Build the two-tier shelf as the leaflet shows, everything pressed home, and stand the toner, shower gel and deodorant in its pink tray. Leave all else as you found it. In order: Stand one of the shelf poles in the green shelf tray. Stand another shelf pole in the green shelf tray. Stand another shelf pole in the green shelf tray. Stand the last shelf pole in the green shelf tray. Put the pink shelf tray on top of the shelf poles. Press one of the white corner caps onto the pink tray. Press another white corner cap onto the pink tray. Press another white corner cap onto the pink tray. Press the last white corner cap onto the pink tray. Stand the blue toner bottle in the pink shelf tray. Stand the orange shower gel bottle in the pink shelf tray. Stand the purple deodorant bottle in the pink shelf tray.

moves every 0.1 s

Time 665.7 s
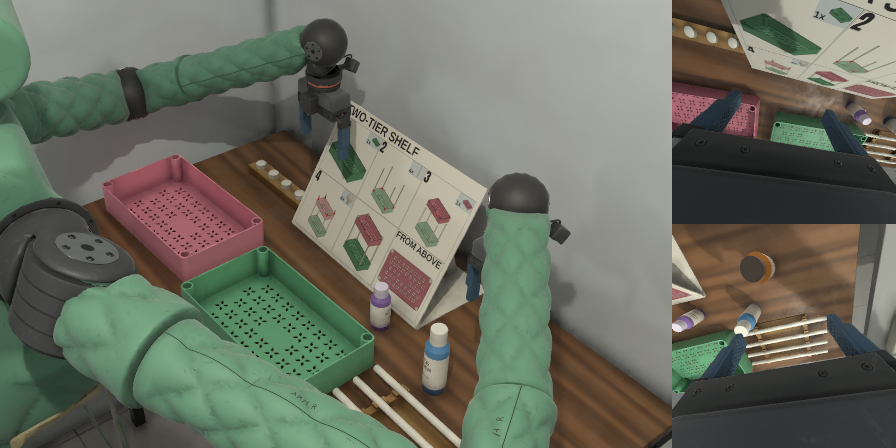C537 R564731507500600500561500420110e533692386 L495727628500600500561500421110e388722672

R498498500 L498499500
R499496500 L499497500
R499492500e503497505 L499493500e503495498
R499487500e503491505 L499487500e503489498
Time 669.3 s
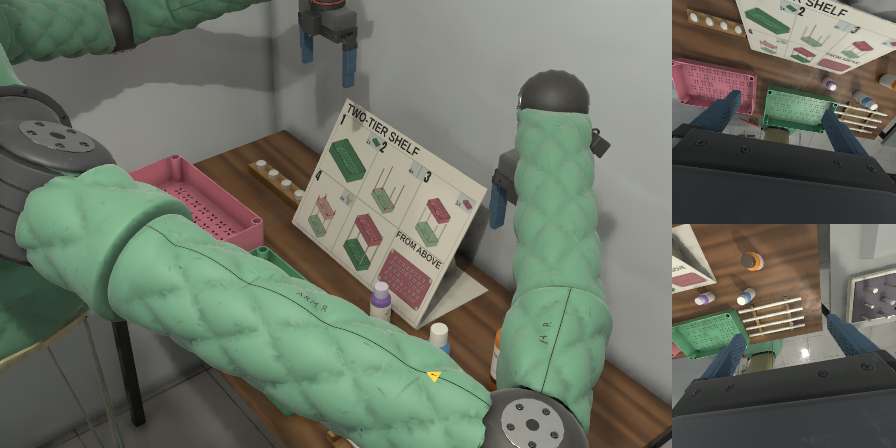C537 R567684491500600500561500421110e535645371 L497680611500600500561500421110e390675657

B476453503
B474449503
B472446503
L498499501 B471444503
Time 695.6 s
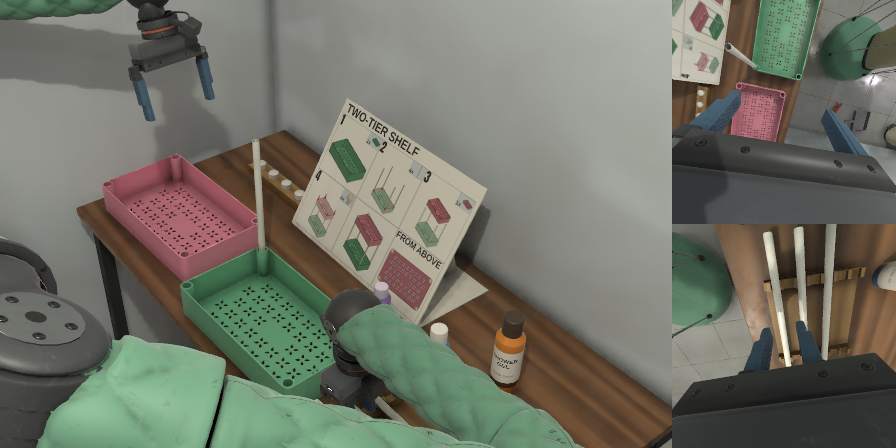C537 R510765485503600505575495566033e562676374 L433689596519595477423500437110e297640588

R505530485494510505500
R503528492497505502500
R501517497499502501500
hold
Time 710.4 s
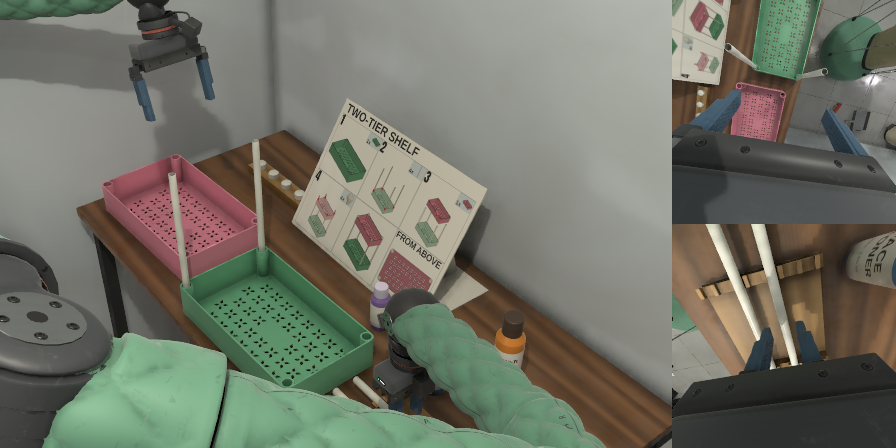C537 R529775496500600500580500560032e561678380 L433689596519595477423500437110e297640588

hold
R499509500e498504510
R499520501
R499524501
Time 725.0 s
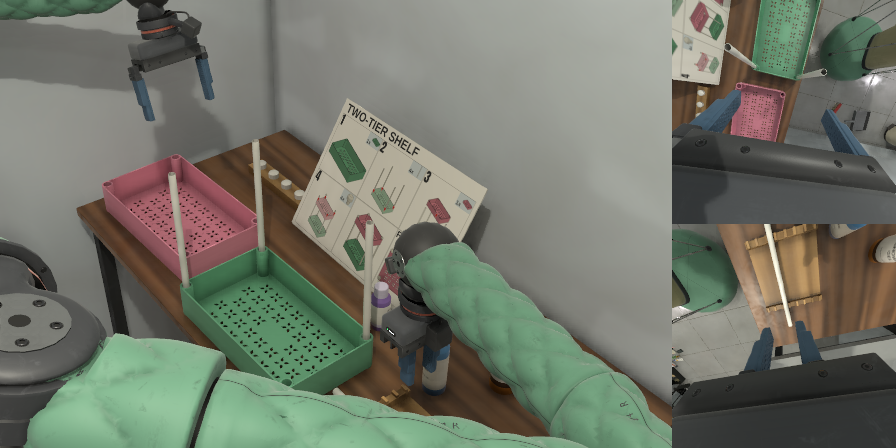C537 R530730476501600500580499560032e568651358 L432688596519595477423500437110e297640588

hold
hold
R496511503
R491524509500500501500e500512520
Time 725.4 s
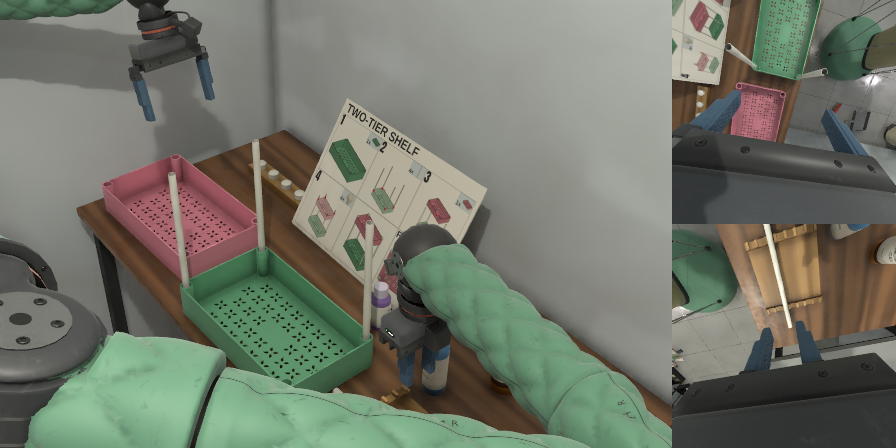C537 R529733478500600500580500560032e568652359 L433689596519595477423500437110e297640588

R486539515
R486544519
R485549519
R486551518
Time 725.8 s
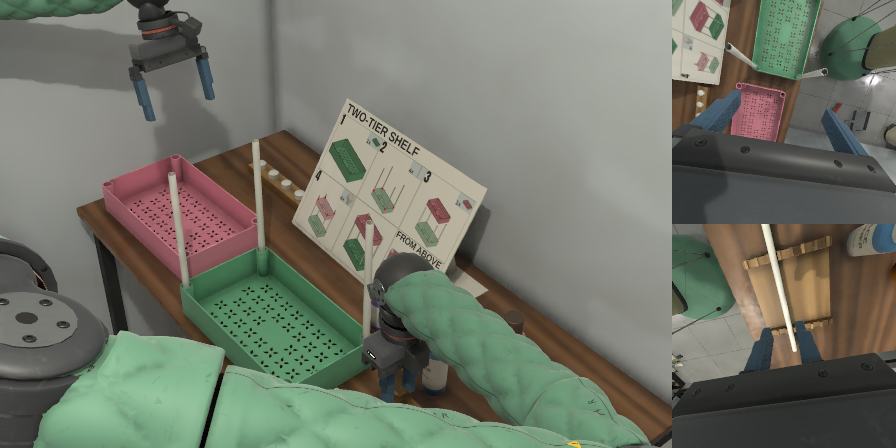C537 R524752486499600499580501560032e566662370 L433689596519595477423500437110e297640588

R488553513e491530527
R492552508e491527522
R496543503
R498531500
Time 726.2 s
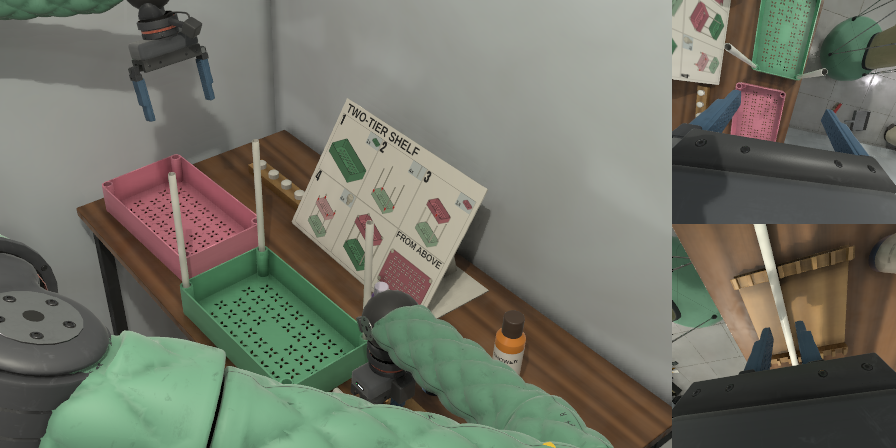C537 R521772489499600499580501560032e563673378 L433689596519595477423500437110e297640588

R500517498
R500505499
hold
hold
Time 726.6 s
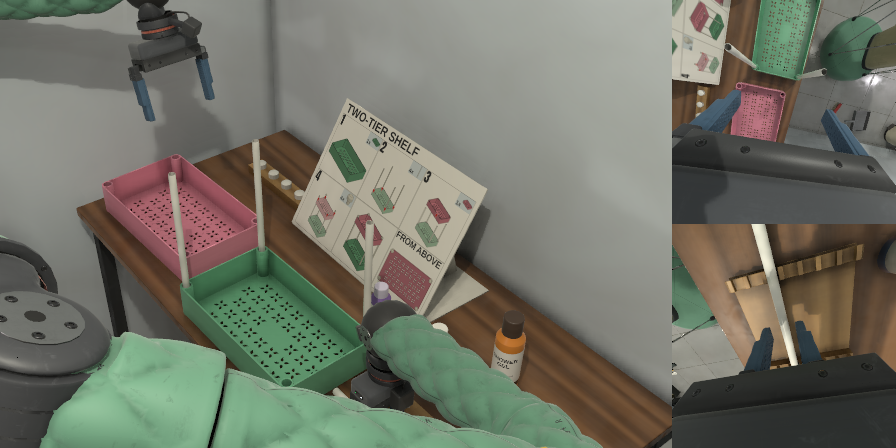C537 R520775489500600500580500560032e562676378 L433689596519595477423500437110e297640588

R500510499
R500520499
R500523498
R500517499
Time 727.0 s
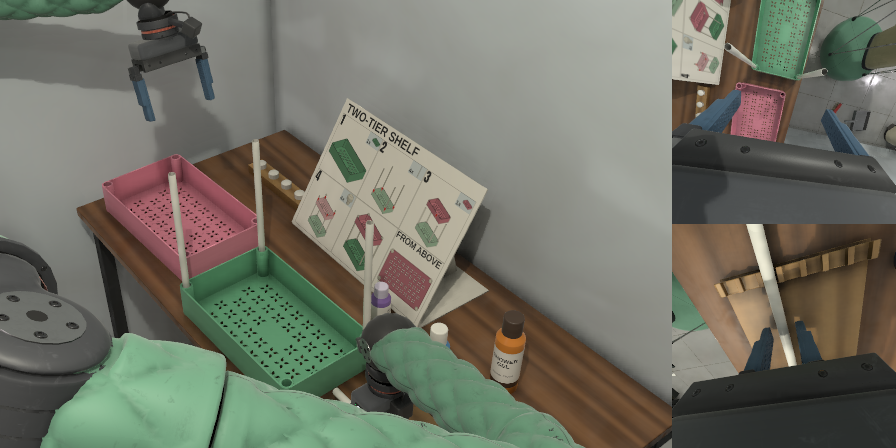C537 R521782489500600500580501560032e561679379 L433689596519595477423500437110e297640588

R500510499
hold
hold
R499498499500500500468
hold
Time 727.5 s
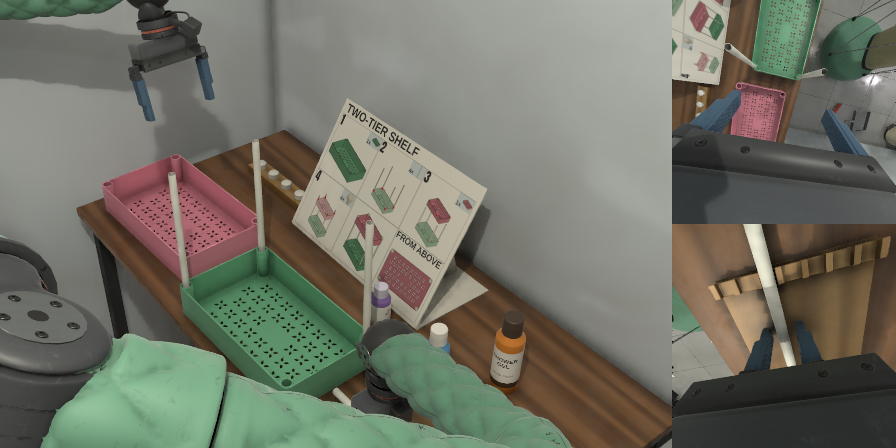C537 R520784489500600500580500560032e560680379 L433689596519595477423500437110e297640588

R500499499
hold
hold
hold
R501485499500499498500
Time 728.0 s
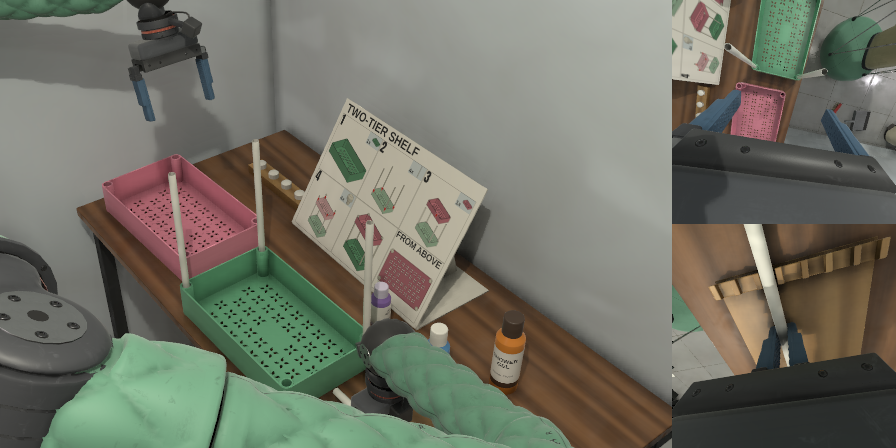C537 R521784489500600500580501560012e560680379 L433689596519595477423500437110e297640588

R503471501501497496500e506484505
R506460504501493492500e509476509
R509456507501489488500
R509460509500487485500
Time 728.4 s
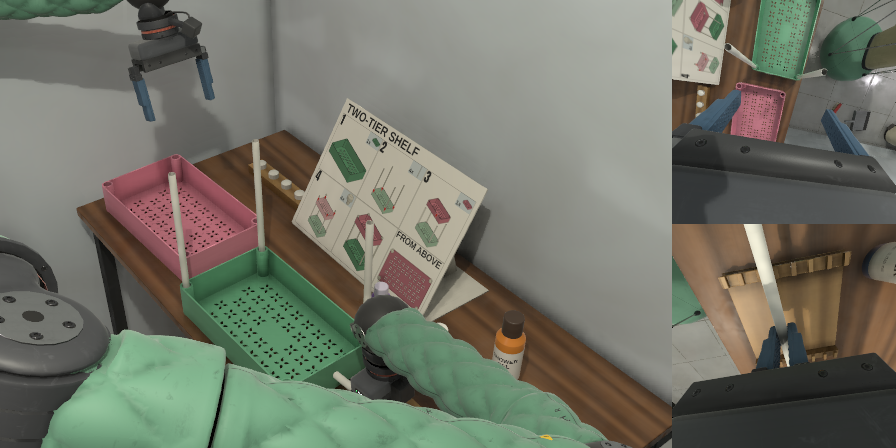C537 R523770491510599502573491567012e563672381 L433689596519595477423500437110e297640588

R507466509500487484500
R504473509501488484500
R503477508501488485500
R501481508501487485500
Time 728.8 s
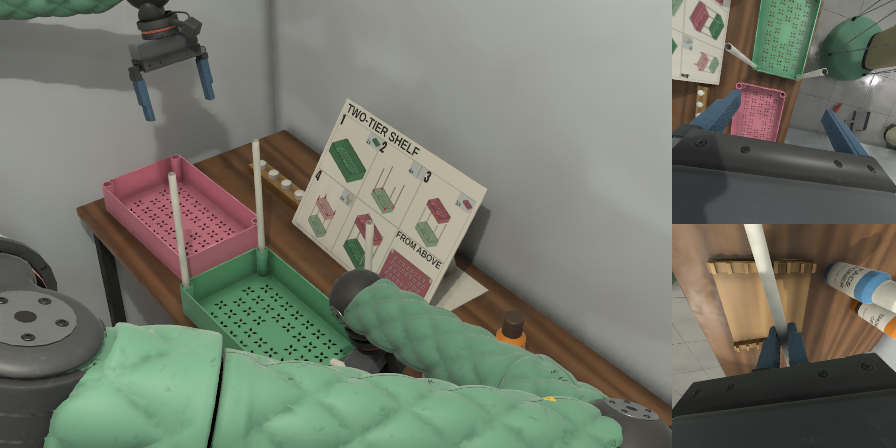C537 R525759495531595506556476579012e565665387 L433689596519595477423500437110e297640588

R499482509501487485500
R498483509501487484500e500488524
R496484509501488485500e499488526
R494485509501488485500
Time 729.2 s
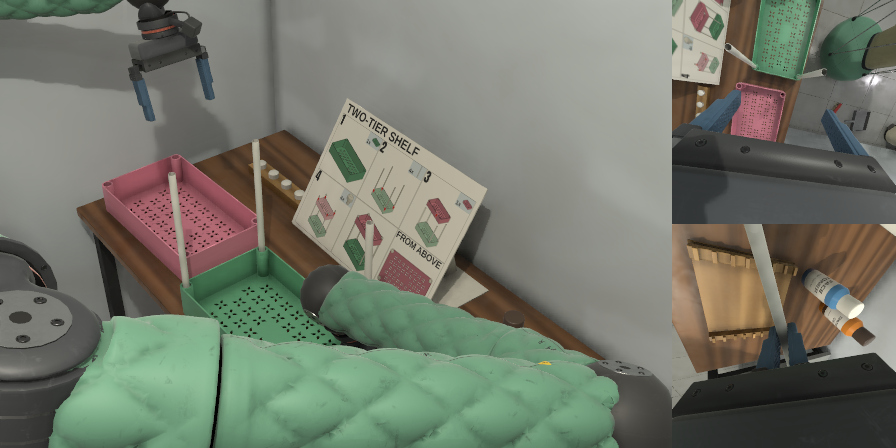C537 R525752499549586515535465587012e566659395 L433689596519595477423500437110e297640588

R493485509501487485500
R492485508501487484500
R491484509502487484500
R489485508502488485500
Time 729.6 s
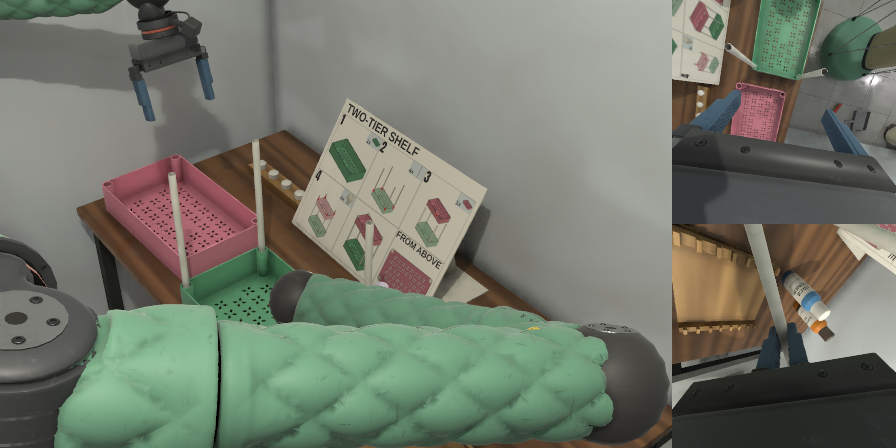C537 R522747503561575525513460591012e565656404 L433689596519595477423500437110e297640588

R489485508501488485500
R487486508501488485500
R485486508501488485500
R484486507501487485500e492489530
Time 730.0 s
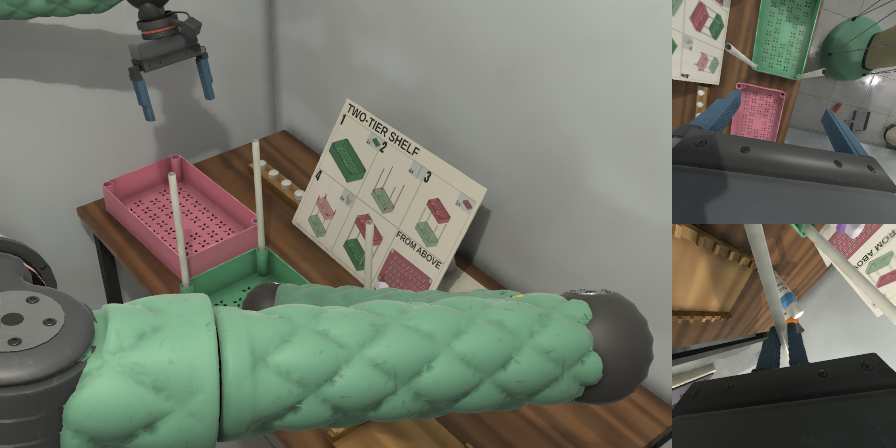C537 R516741508571558540484458589012e563652413 L433689596519595477423500437110e297640588

R483487506501487485500
R482487506501487485500
R481488506501488485500
R480489505501488485500e492506518
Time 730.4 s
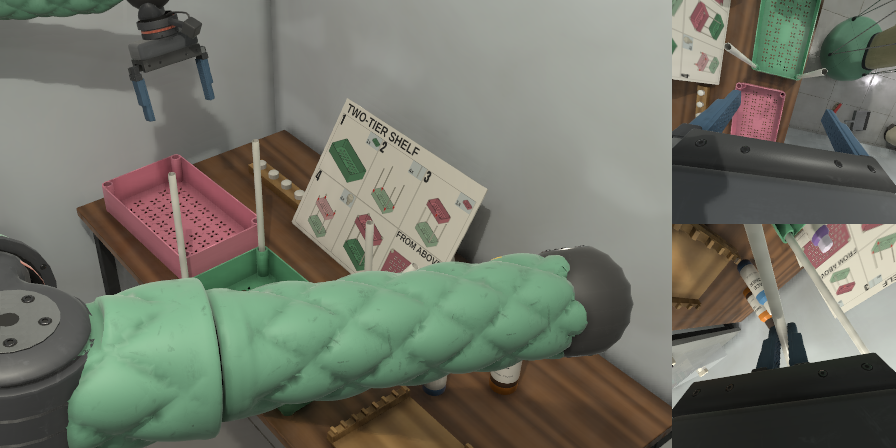C537 R509736511573542554459463584012e560647425 L433689596519595477423500437110e297640588

R479490504501488485500e495519505
R479490502502487485500e496527496
R478490502502487484500e496527495
R477492502502487484500e496527494
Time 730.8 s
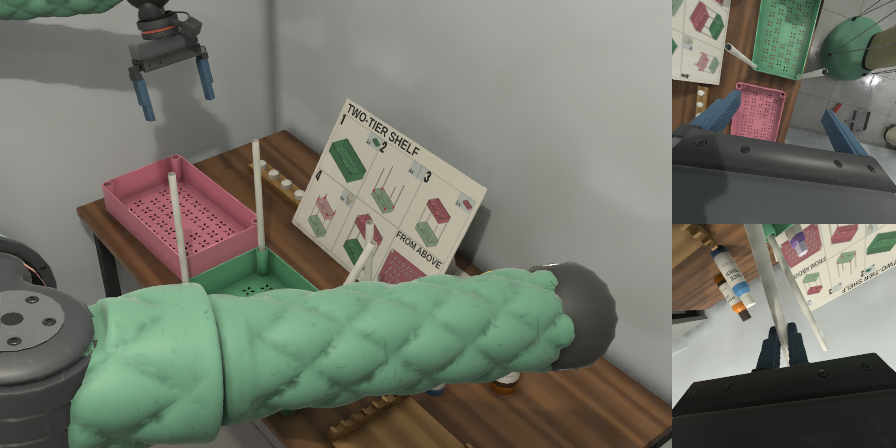C537 R500732512570525567439473574012e558656424 L433689596519595477423500437110e297640588

R476492502501487484500e496526493
R475494501501487485500e497525490
R475495500502487485500e497525489
R476499499502487485500e496522491
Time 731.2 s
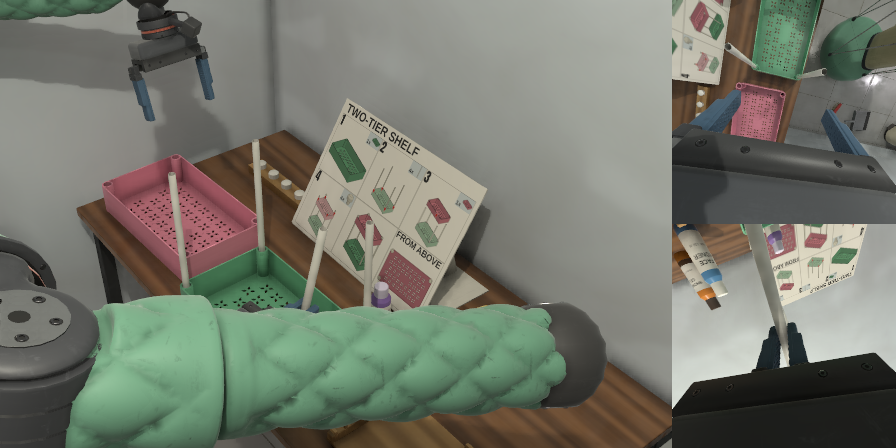C537 R490730514560510579422488561012e557667421 L433689596519595477423500437110e297640588

R477505498501488486500e496521492
R483512498501491490500e495523490
R490516498501495494500e496525486
R495511498e497517490
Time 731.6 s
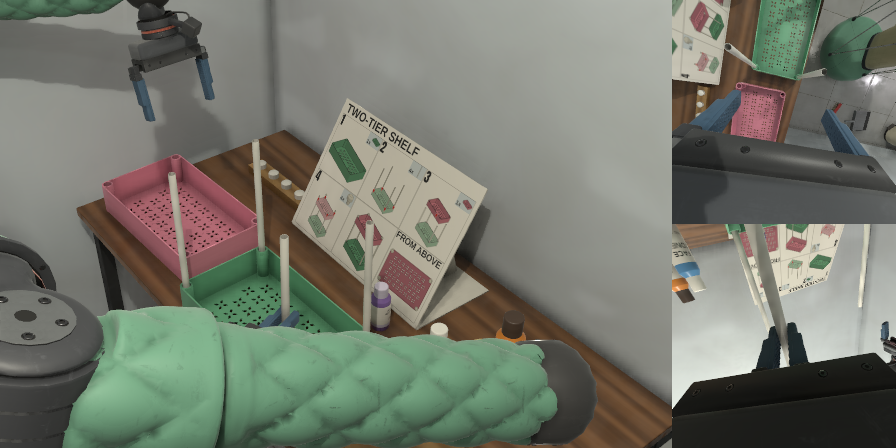C537 R483734513551501586414499551012e555676416 L433689596519595477423500437110e297640588

R498504498500499499500e498507496
hold
R500499499
hold
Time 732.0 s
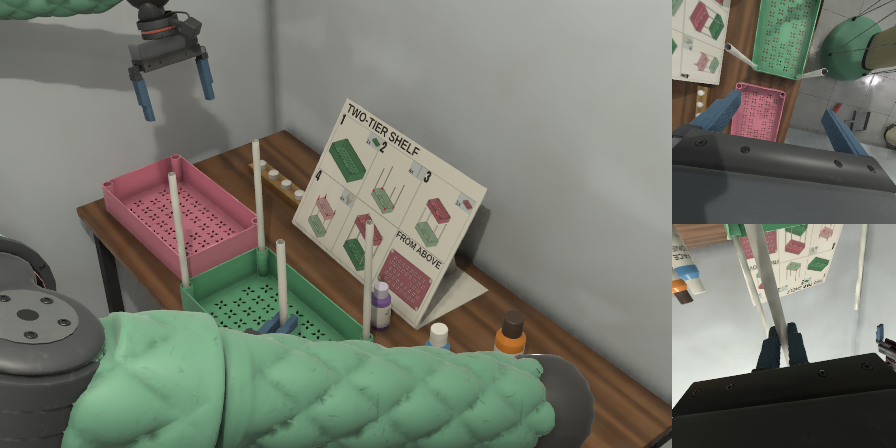C537 R482736513550500587413500550012e554678415 L433689596519595477423500437110e297640588

R500500499e499505497
R499501499e499510492
R499502499e498513489
R500502499e498512489
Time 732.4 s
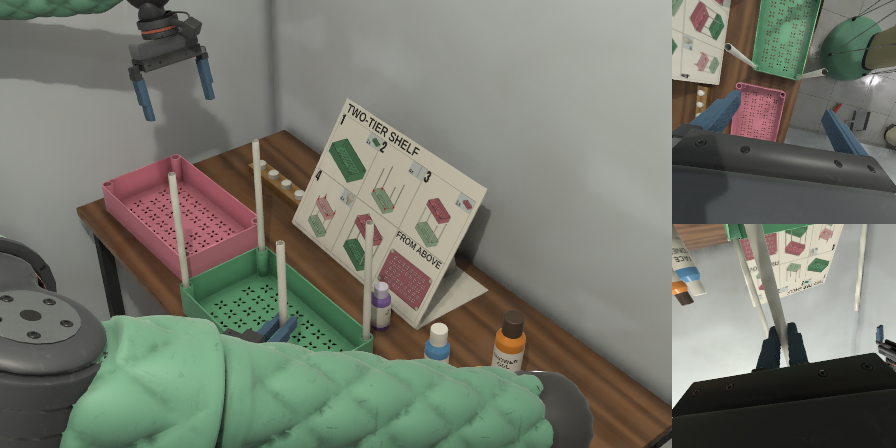C537 R482737514550500587413500550012e554682412 L433688596519595477423500437110e297640588

R500503499e497513489
R500505499e497513490
R500505499e497512490
R500505499e496512490
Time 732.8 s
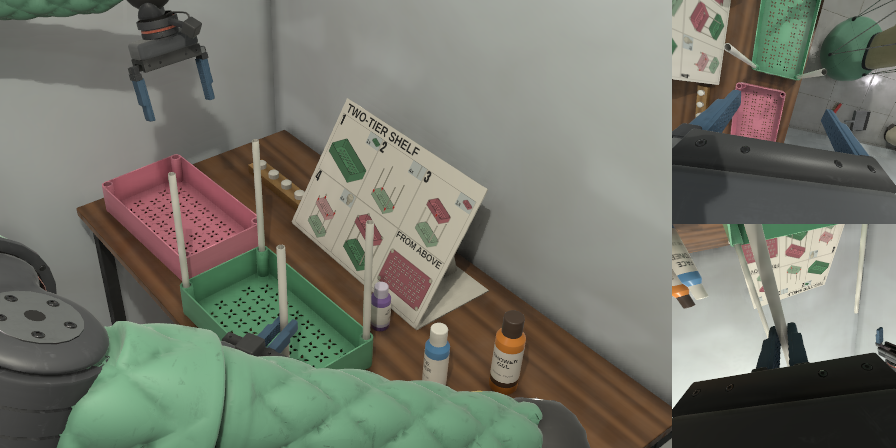C537 R482739514550500587413500550012e553687407 L433689596519595477423500437110e297640588

R500505498e497509494
R499505498
R499505499
R500504499
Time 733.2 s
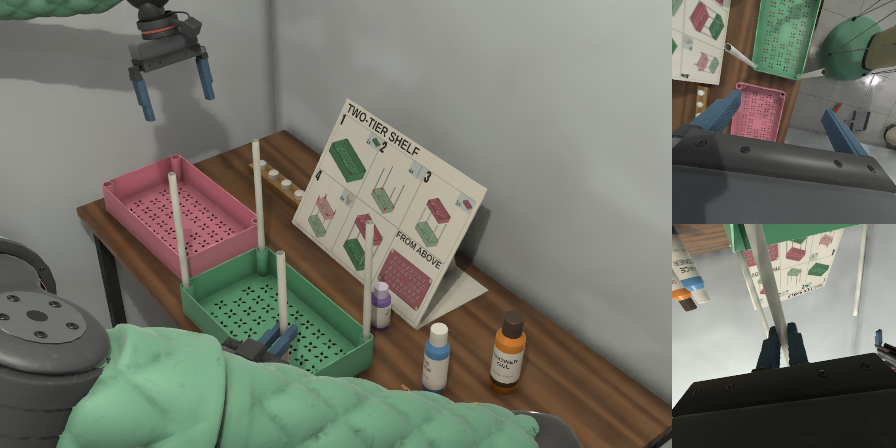C537 R482742514550500587413500550012e552690405 L433689596519595477423500437110e297640588

R500504499
R500504499
R500505499
R500505498
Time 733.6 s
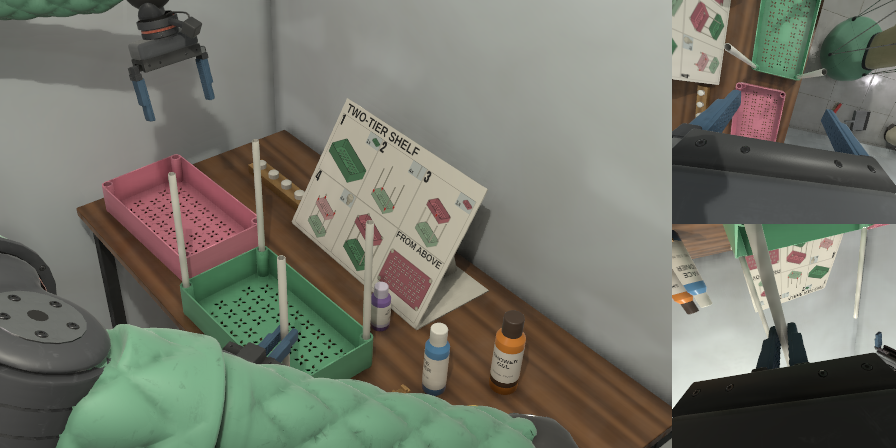C537 R482744514550500587413500550012e551691405 L433689596519595477423500437110e297640588

R500505498
R499505499
R499505499
R500504498
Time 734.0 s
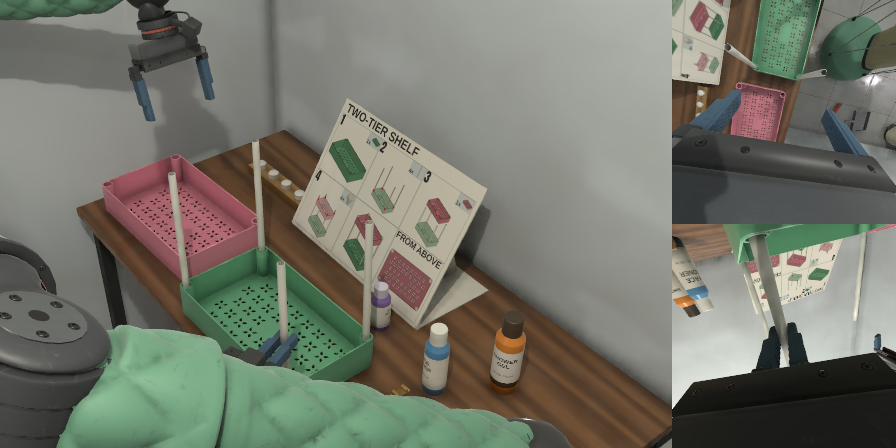C537 R482747514550500587413500550012e550693405 L433689596519595477423500437110e297640588

R500505498
R500505499
R500505499
R500499499
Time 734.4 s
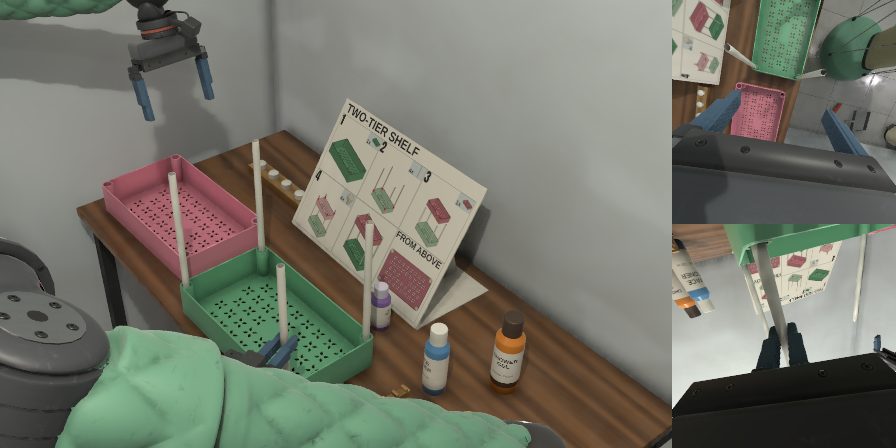C537 R482747514550500587413500550012e550693405 L432688596519595477423500437110e297640588

hold
hold
hold
hold
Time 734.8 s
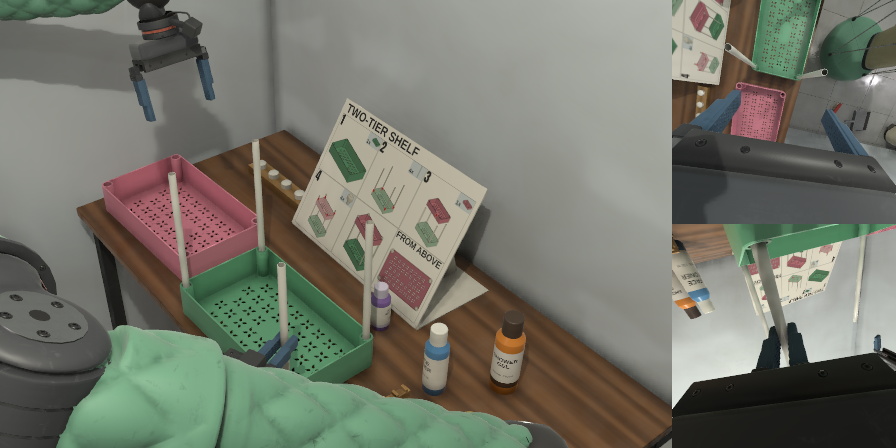C537 R482747514550500587413500550012e550693404 L433689596519595477423500437110e298641588

R500499498
R500498499
hold
hold
hold
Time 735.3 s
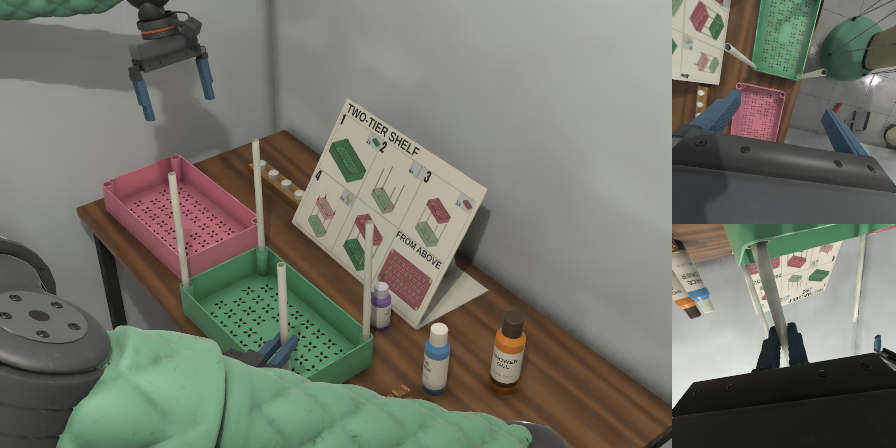C537 R482747514550500587413500550012e550693404 L433689596519595477423500437110e297640588

R499499498500500500520
hold
hold
R500498499
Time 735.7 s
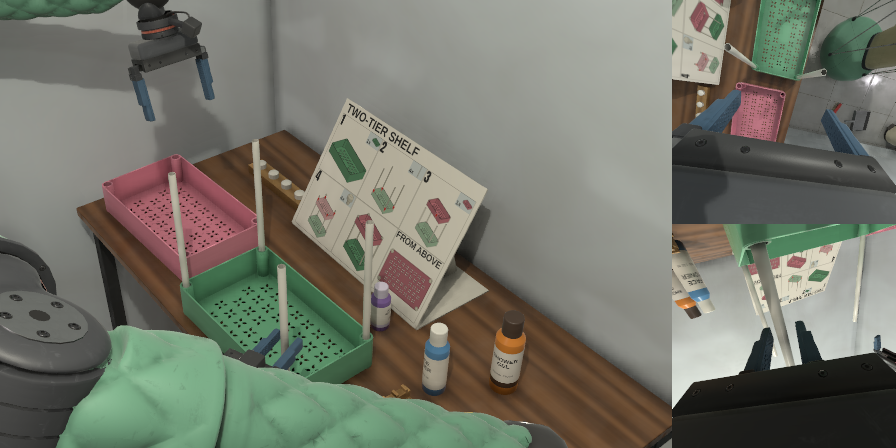C537 R482747514550500587413500550032e550694404 L433689596519595477423500437110e297640588

L499499499500500500460
R496499490 L492502505501500501460
R489499479500500500523 L482506513502500502460
R489497470499500504500e501504486 L471512522504500503460
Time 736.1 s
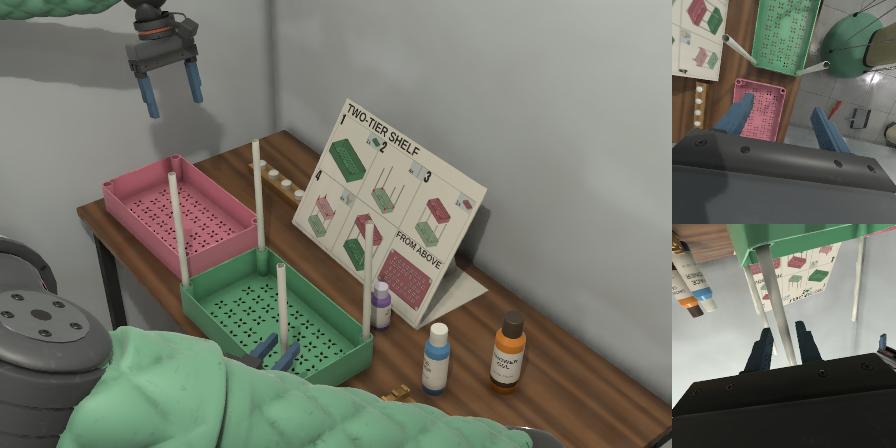C537 R480747510550501587413500550032e550695402 L429690599518596478423500437070e295639587

R493495468498500510500e506498479 L464518528505500504466
R502493474497501515500e509493474 L461525531506499504500
R510493484496501518500e511488474 L462530530506499504500
R515492490496501519500e513483475 L465537528506500505500
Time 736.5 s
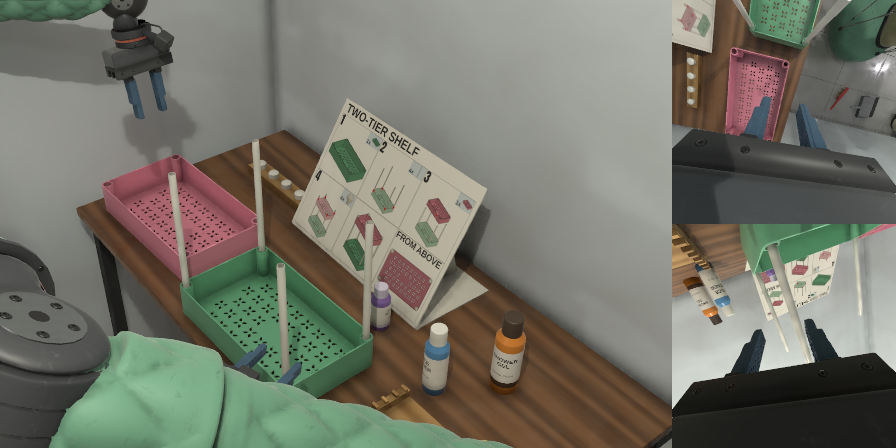C537 R480745500549514586415486551055e553693392 L414700611513598485423500436036e287634583

R517492492496501519500 L469543525506500505500
R516492493495501519500 L476548520506500504500
R516492493495501519500 L481550515505500504500
R515492492496502519500 L486552510505500504500
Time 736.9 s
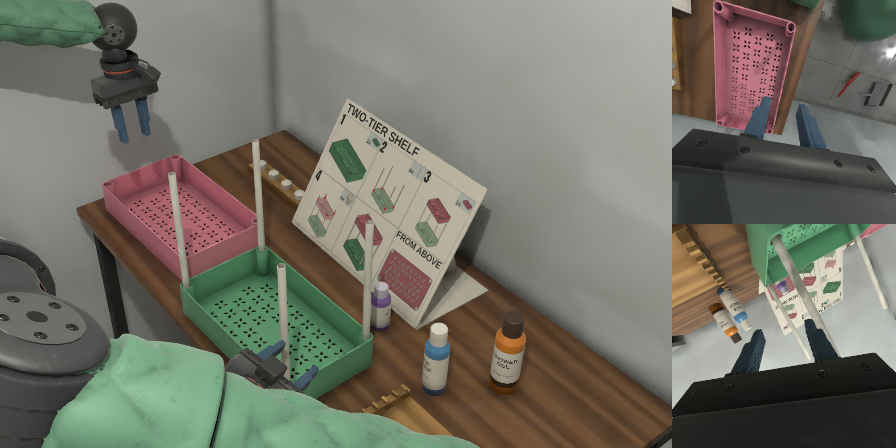C537 R487743497544533583422467554055e558685380 L404720620506599492423500437036e285634581

R516491492496502519500e510477477 L488555508505500504500
R515492493496503518500e510477482 L491554506504500503500
R516493495496505518500 L493555505504499502500
R517493496496507518500 L494556504503499502500
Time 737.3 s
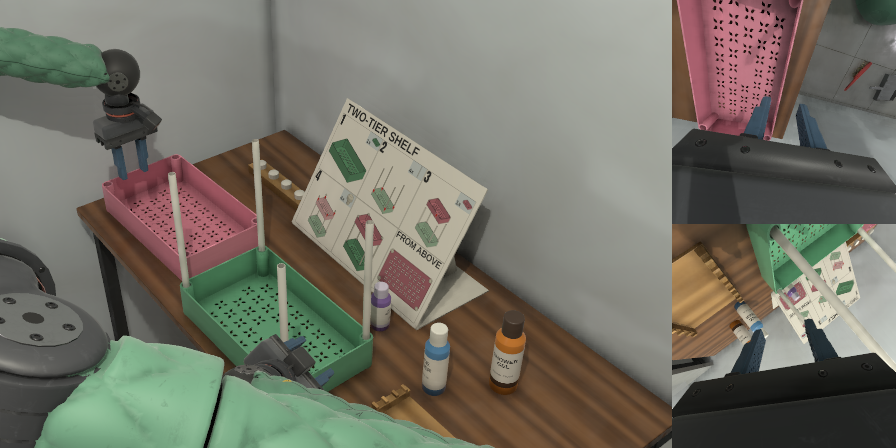C537 R494740495538548579436451560055e562677371 L399744624502600497423500436036e288641583

R517493496496509517500 L496554502503500502500
R517494496496510516500 L497547501
R517495497497511515500 L498537499
R516495498497512515500 L500521499
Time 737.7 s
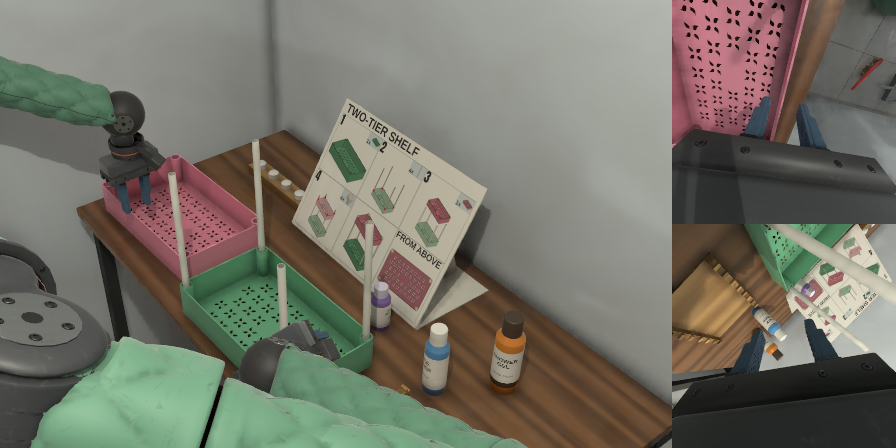C537 R501738494535561571458442570055e563672365 L398764625500600499423500436036e293650584

R516496498496513514500 L500507499
R516495498496514514500e503491502 L500499499
R516496498497514513500
R515497499497514513500
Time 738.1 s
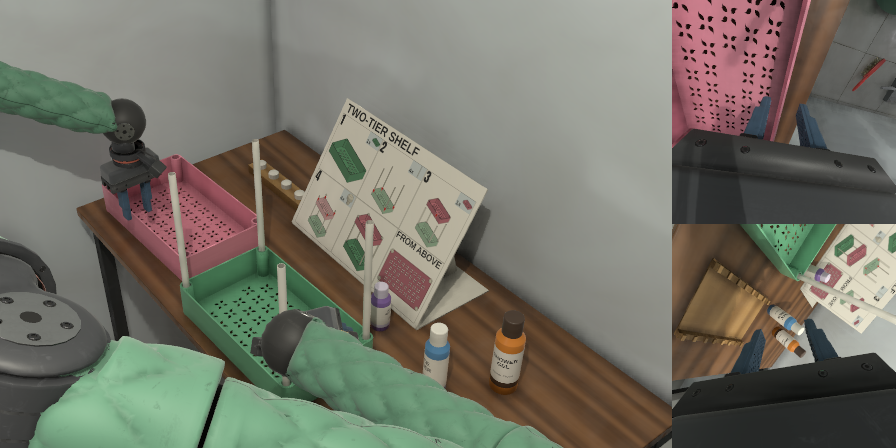C537 R507736494535571561485440579055e564669364 L398766625500600500423500436036e294651584

R515497500496514512500
R515496500496515512500
R514497500496515511500
R514498500496515511500
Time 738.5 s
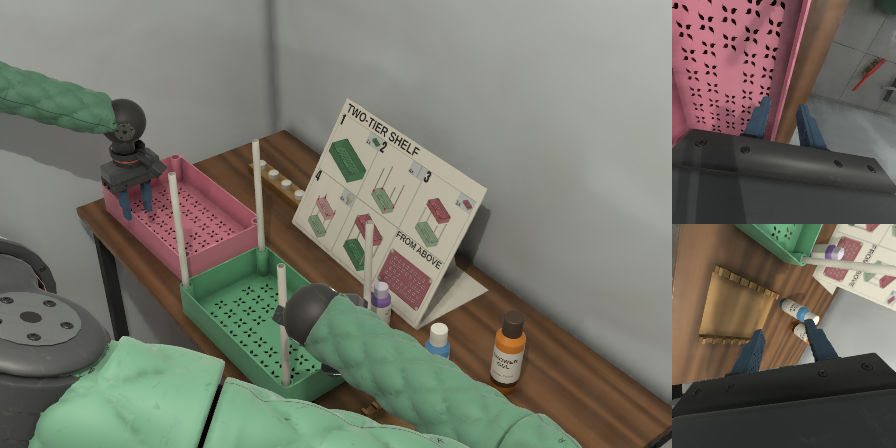C537 R514736494533580550512444582055e564668364 L398766625500600500423500436036e294651584

R514497500496516511500
R514497500496516511500
R513497500496516510500
R513498500496516510500e501498510
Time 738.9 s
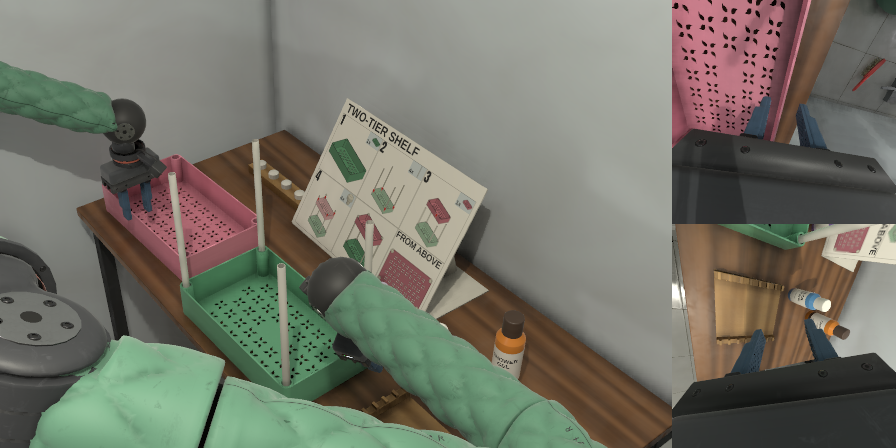C537 R519735495530588537539453579055e564668366 L398766625500600500423500436036e294651584

R513498500496516510500
R513498501496516510500
R513498501495516509500
R513497501495516509500
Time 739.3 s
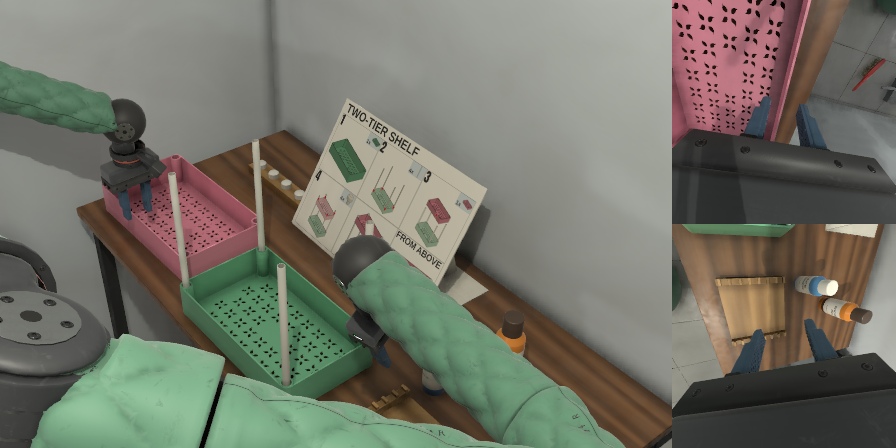C537 R524735496525593527560463571055e565668368 L398766625500600500423500436036e294651584

R512497502495516509500
R511498501495517509500
R511498502496517509500
R512498501496516509500
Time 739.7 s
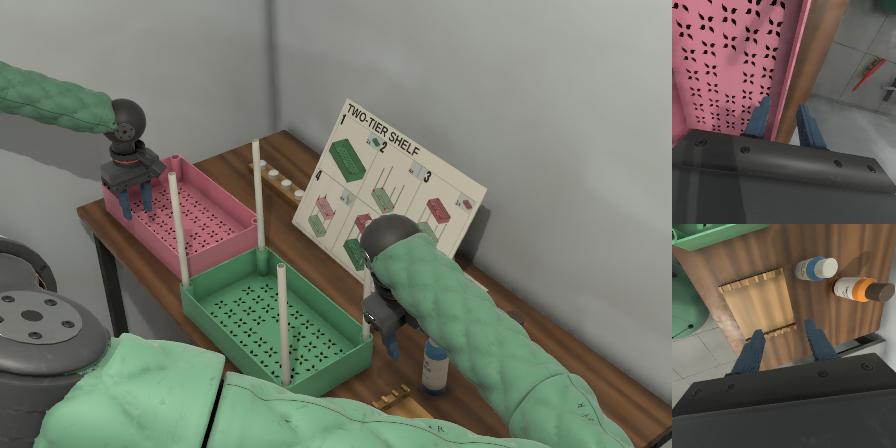C537 R530734497516598513581479555055e564669371 L398766625500600500423500436036e294651584

R512498501495516509500
R511497502495517509500
R510497503495517509500e500501514
R509498502496514507500
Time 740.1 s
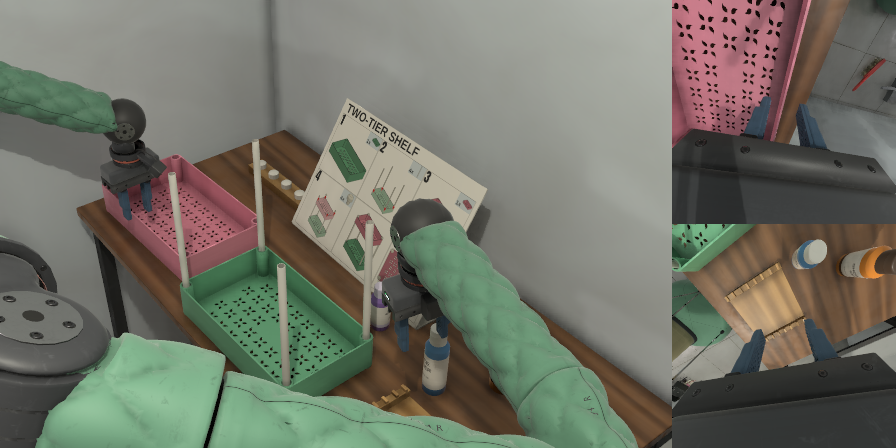C537 R534734498505600504594494534055e564670374 L398766625500600500423500436036e293651584

R508498501497510505500
R505498499498506503500
hold
R500499498500501500500
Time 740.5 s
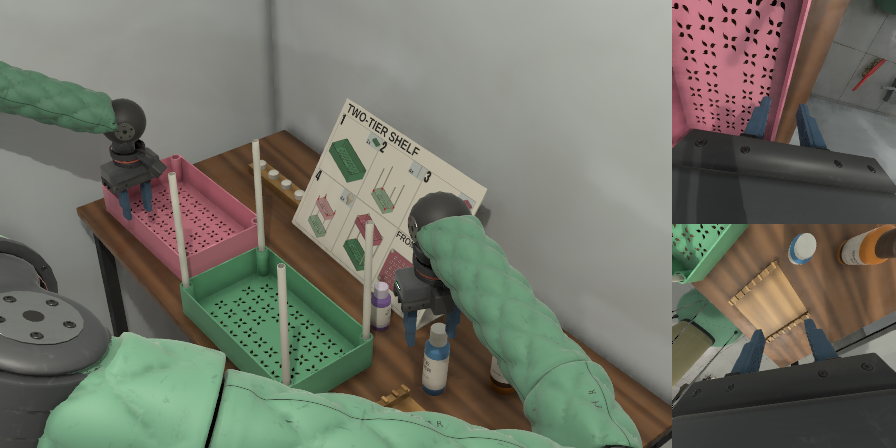C537 R537734499500600500597500525055e564670375 L398766625500600500423500436036e293651584

hold
R500499499
hold
L500502499
L500512499
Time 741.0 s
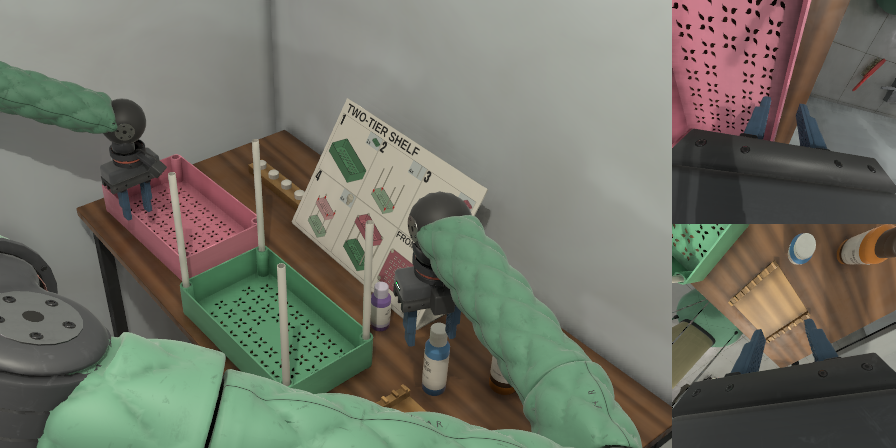C537 R537734499500600500597500525055e564670375 L398767625500600500423500436036e294651584

L501524498e514517504
L501533498
L501534500
L500528499
